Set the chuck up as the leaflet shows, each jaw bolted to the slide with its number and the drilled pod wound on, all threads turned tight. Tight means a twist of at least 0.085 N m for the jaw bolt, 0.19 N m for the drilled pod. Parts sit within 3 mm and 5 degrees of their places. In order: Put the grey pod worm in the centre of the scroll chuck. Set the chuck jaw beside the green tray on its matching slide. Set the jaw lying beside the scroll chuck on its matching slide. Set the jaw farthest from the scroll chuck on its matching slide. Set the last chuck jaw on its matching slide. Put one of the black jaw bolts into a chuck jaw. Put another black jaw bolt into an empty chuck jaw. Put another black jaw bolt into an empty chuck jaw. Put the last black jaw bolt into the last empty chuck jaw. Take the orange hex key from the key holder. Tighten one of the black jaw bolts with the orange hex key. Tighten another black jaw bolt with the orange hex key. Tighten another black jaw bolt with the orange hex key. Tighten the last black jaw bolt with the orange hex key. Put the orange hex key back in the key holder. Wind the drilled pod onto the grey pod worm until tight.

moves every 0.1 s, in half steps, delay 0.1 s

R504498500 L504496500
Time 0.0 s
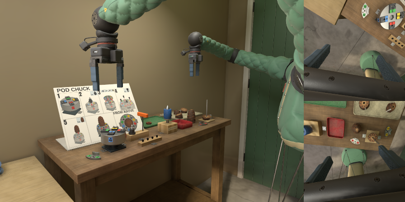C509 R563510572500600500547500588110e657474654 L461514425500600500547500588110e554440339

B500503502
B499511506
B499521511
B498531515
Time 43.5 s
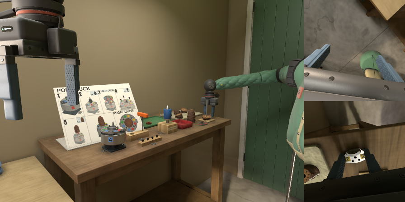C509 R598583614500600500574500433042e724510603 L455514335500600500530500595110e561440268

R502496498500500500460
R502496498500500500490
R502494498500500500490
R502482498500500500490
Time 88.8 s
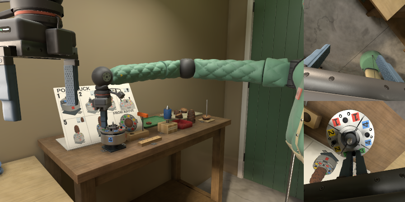C509 R444561473500600500496500400009e549497546 L455515334500600500530500595110e563440267

hold
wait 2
R502502500500500500526
hold
hold
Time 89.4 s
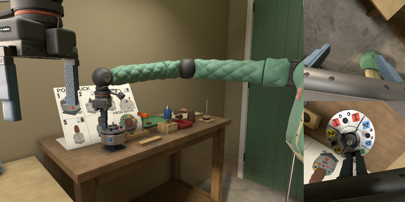C509 R444561473500600499496499400008e549497546 L455514334500600500530500595110e563440267

hold
hold
R504496502500500500500
R504488502
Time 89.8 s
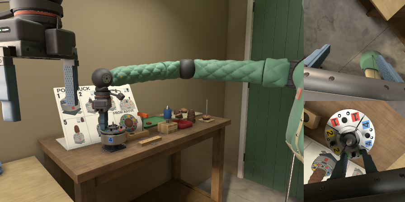C509 R444562472500600500496500400034e549497546 L455515334500600500530500595110e563440267

R504474502
R511452509500488500500
R523434521500466500500
R540430538500438500500
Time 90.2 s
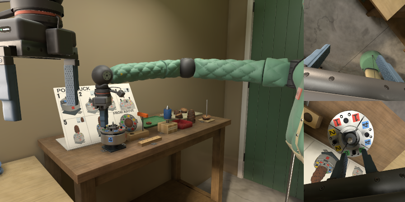C509 R445558473500600500499500400034e549495547 L455515334500600500530500595110e563440267

R559446553500408500500
R570464566500390500500
R570482568500386500500e546502564
R572492568500384500500
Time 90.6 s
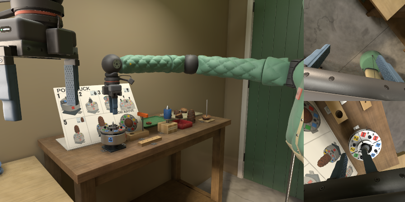C509 R455547483500600500555500416034e558491559 L455514335500600500530500595110e563440267

R574496566500380500500
R572502566500382498500
R570504566500384498500
R570506566500386500500e555516555
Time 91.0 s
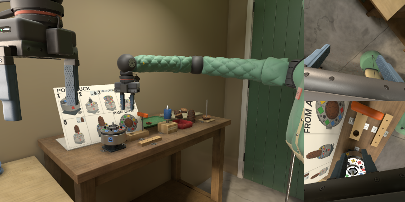C509 R471546498500600500600500495034e574493578 L455514334500600500530500595110e563441267

R565508558500396500500
R555508549500414500500
R538506534500440498500
R521502519500466498500
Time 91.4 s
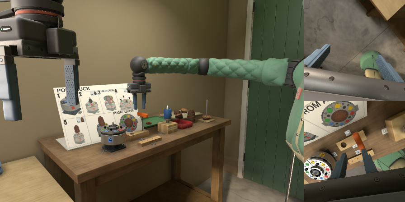C509 R482548508499600500584501554034e583495586 L455514335500600500530500595110e563441267

R508500508500484500500
R504498502500496500500
hold
hold
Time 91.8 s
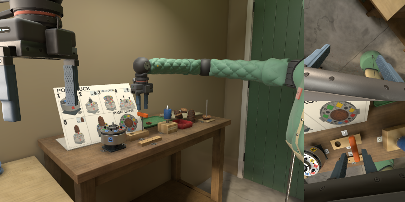C509 R484549511500600500574500567034e585495588 L455515334500600500530500595110e563441267

hold
hold
R502498500
hold
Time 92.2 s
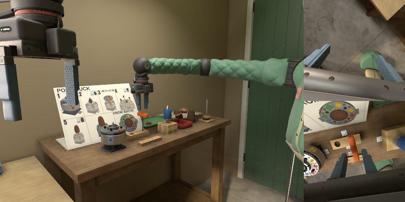C509 R485549511500600500575500566034e585495588 L455514335500600500530500595110e563441267

hold
hold
R504514500500498500500
R504532500500496500500
R502548502
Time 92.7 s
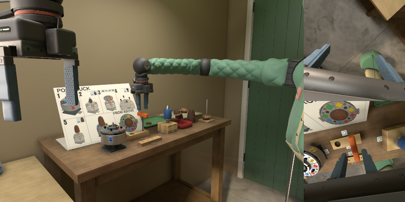C509 R485550511500600500574500567034e585496588 L455514334500600500530500595110e563441267

R502552502
R502552502
R504546500e492522494
R502532500
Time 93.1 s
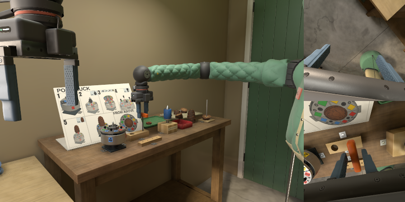C509 R484561511500600500574500568034e585501588 L455515334500600500530500595110e563441267

R502520502
R502508502
hold
hold
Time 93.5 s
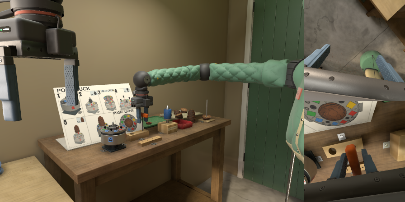C509 R484566511500600500574500568034e585503588 L455514334500600500530500595110e563441267

R502496502500500500466
hold
hold
R504498500
hold
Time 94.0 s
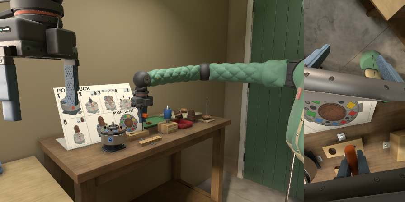C509 R484566511500600500574500568015e585503588 L455515334500600500530500595110e563441267

hold
R502492502
R502460502
R500426496500496502500
R486408471500480502500
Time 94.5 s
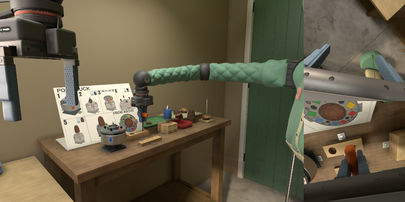C509 R484561511500600500573500568015e585500588 L455515335500600500530500595110e563441267

R471410442500462500500
R460420420500448500500e426468434
R453428412500442500500e424468426
R451436411500440500500e423474420
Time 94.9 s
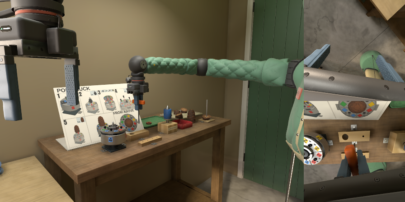C509 R479546500500600500555500583015e577494581 L455514334500600500530500596110e563441267

R453440408500438500500e423480414
R455446410500438502500e427486414
R459458418500444502500e435490417
R469478440500460502500e450500435
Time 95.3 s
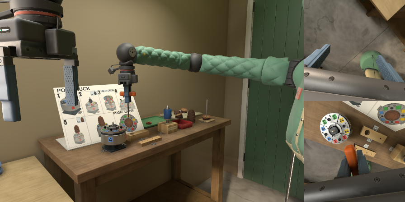C509 R468534481500600500515500599015e563488566 L455515334500600500530500595110e563440267

R480494461500474500500e465504452
R491500484498486500500
hold
R504498502
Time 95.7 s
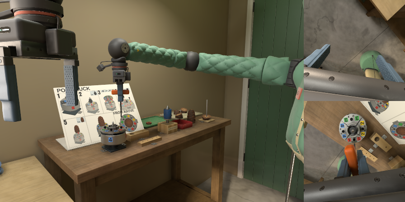C509 R463532472500600500493500600015e557487558 L455515334500600500530500595110e563440267

hold
hold
hold
R502522500
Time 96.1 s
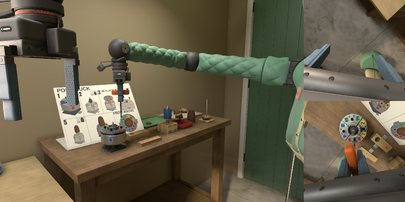C509 R463532472500600500493500600015e557487558 L455514334500600500530500595110e563440267

R502544502
R502548502
R502532502
R502518500
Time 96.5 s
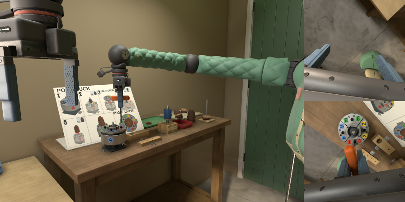C509 R463539472500600500493500600015e557491558 L455515334500600500530500595110e563440267

R504510500500502502500
R504508500500508502500
R504506502500516500500
R502508502500528498500
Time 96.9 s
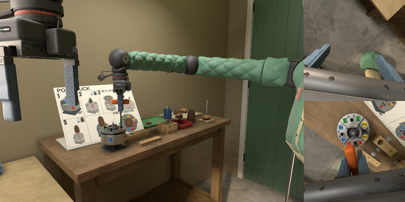C509 R463542471499600500497500600015e557492558 L455514334500600500530500595110e563440267

R502508502500536498500
R502508502500528500500
hold
R502508502500502500500
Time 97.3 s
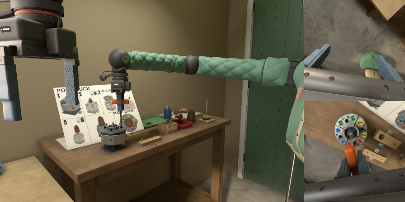C509 R463542472499600500516500599015e556492558 L455514334500600500530500595110e562440268

hold
R502504502
R502492502
R502476502500496500500
R504448502500478500500
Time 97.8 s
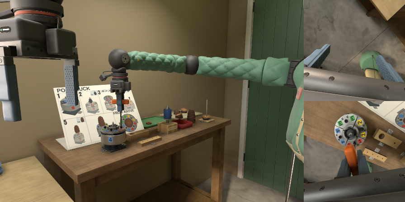C509 R463542472500600500516500599015e556492558 L455515334500600500530500595110e562440268

R506432502500460500500
R506448502500468502500
R504478502
R502496502500498500500
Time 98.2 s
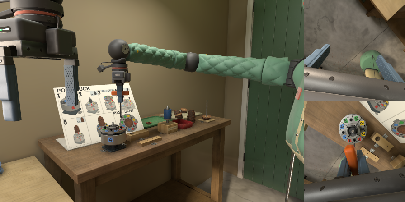C509 R463532472499600500496500600015e557488558 L455514334500600500530500595110e563440267

hold
hold
R502522502
R502544502
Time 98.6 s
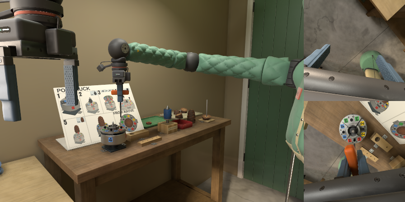C509 R463532472500600500495500600015e557488558 L455515334500600500530500595110e563440267

R502550502
R502532502
R504520502
R504512502500502500500
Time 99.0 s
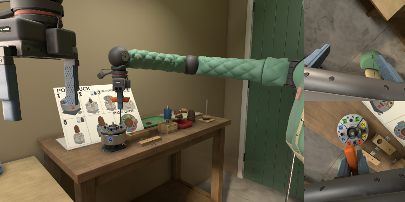C509 R463541472500600500495500600015e556493558 L455515335500600500530500595110e563440267

R502508500500508500500
R502506500500516500500
R502506500500528500500e491506488
R502506502498536500500
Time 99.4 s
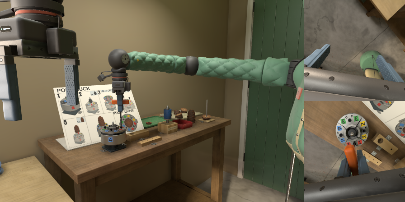C509 R463543472500600501501499600015e556493558 L455514334500600500530500595110e563440267

R502506502498526500500
hold
R502506500500502500500
hold
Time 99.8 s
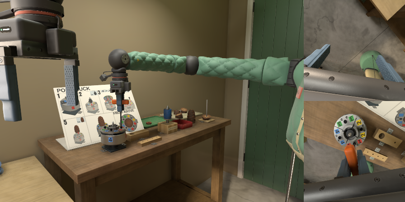C509 R463543472500600500518500598015e556493558 L455515334500600500530500595110e562440267

R502504500
R502492502
R502476502500492500500
R504462502500454500500
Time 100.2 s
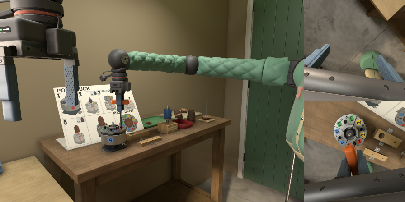C509 R463542472500600500518500598015e556493558 L455515334500600500530500595110e562440267

R504456500500414500500
R504470502500390500500
R504486502500392500500
R502498502500432500500e491504486
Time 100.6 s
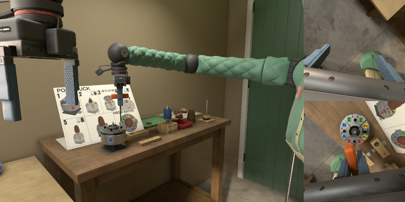C509 R463536472500600500468500595015e556491558 L455514334500600500530500595110e563440267

R502498502500472500500
hold
hold
hold
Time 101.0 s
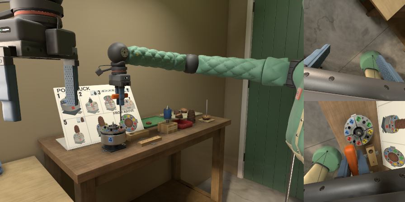C509 R463536472500600500440500580015e556490557 L455515334500600500530500595110e563441267

hold
R502508502
R502518502498500502500
R504524502
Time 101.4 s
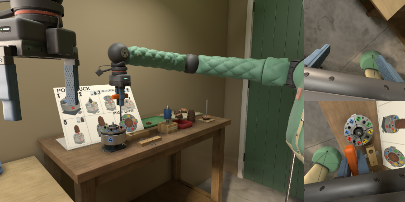C509 R463537472500600500440500580015e556490557 L455514334500600500530500595110e563440267

R504524502
R504520500
R504514500500502500500
R502506500500506500500
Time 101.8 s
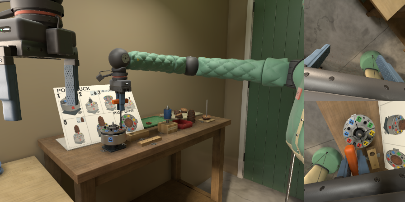C509 R463542472500600500440500580015e557493558 L455514334500600500530500595110e563440267

R502504502500512500500
R502504502500524500500
R502504502500534500500
R502504502500538500500
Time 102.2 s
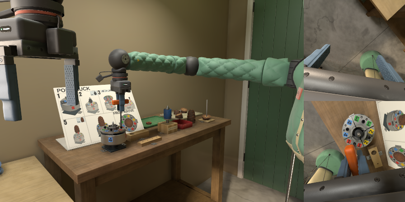C509 R463543472500600500451500587015e556494558 L455514334500600500530500595110e563440267

R502504502500540500500
R502504502500540500500
R504502502500540500500
R504500500500540500500
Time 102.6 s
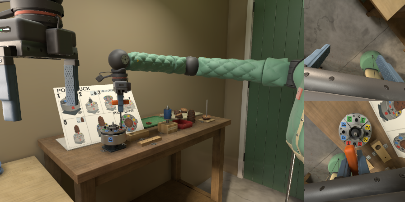C509 R463543472500600500476500597015e556494558 L455515334500600500530500595110e562440267

R504498500500540500500
R504498500500538500500
R504498502498538500500
R504498502498538500500
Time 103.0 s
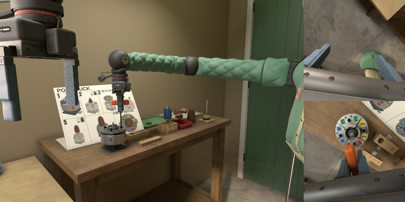C509 R463543472500600500504500600015e556493558 L455514334500600500530500595110e563441267

R502498502500538500500
R502498500500540500500
R502498500500540500500
R504498500500538500500
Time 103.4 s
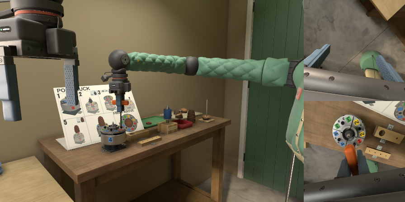C509 R463543472500600500532500595015e556493558 L455514334500600500530500595110e563440267

R504500502500536500500
R504500502498524500500
hold
hold
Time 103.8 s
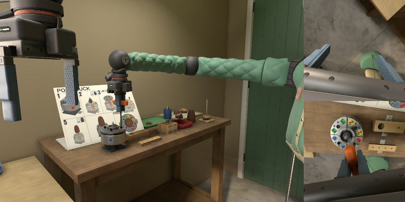C509 R463543472499600500551501586015e557493559 L455514334500600500530500595110e563440267

hold
R502498500500544500500e489496485
R502498500500590500500
R502496500500614500500
R502496500500612500500
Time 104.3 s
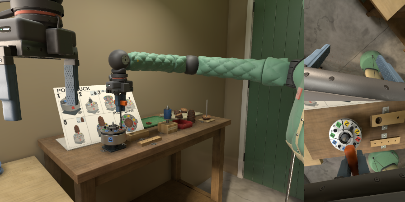C509 R463543472500600500575500567015e557492558 L455514334500600500530500595110e563440267

R502496500498612500500
R502496500498614500500
R502496502498614502500e491498488
R502496500500616500500
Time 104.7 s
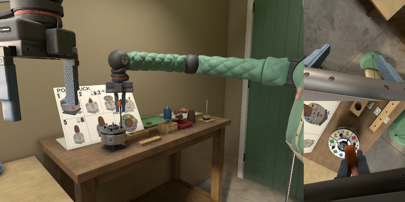C509 R463543472500600500600500493015e557491558 L455515335500600500530500595110e563440267

R502496500500616500500
R502498500500614500500e493496488
R504498502498612502500
R504498502498612502500
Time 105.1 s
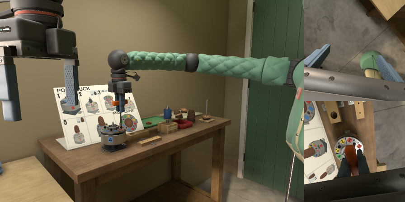C509 R462543472500600500554500416015e557487558 L455515334500600500530500595110e563440267

R502498502500612500500
R502498502500616498500
R502498500500614500500e491490484
R504498500500616500500
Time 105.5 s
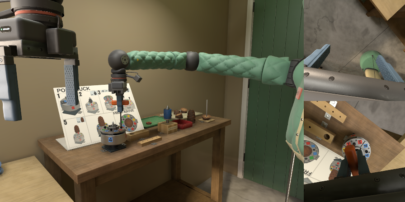C509 R462543472500600500488500401015e557486557 L455514334500600500530500595110e563440267

R504498502500614500500
R504498502498616500500
R504498502498616500500
R504498500500616500500
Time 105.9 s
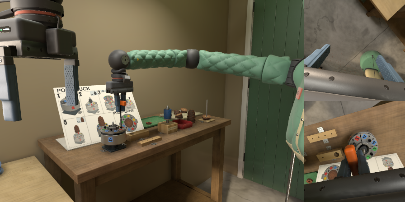C509 R463543472499600500419500441015e558483557 L455515334500600500530500595110e563440267

R504496500500606500500e491492484
R502490500498566500500
R502484500498516500500
R502484502498456500500
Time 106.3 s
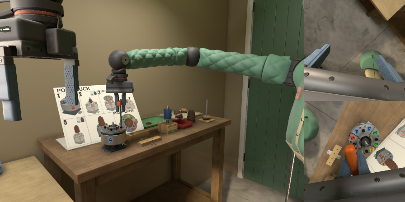C509 R463543472499600500400499506015e558480557 L455515334500600500530500595110e563440267

R504490502500412500500
R504496502500392500500
R502498500500388500500e487518487
R502498502500386500500
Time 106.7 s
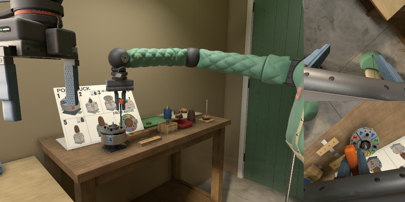C509 R463541472500600500410500457015e558482557 L455514334500600500530500595110e563440267

R502496502500386502500
R502496502500384502500
R502496502500384500500
R504496500500386500500
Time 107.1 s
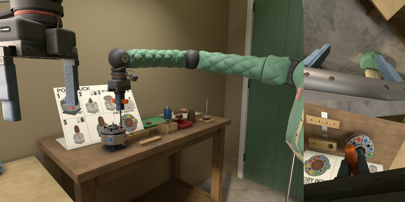C509 R462542472500600500469500405015e557484558 L455515334500600500530500595110e563440267

R504498500500386500500
R504498502500386500500e489516489
R502496502500384500500
R502496500498384502500
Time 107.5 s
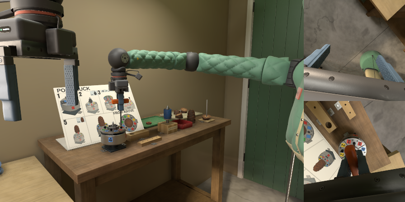C509 R463542472500600500557500418015e557487558 L455514334500600500530500595110e563440267

R504498500498386500500
R504498502500384500500
R502496502500388500500
R502496502500386502500e489510487
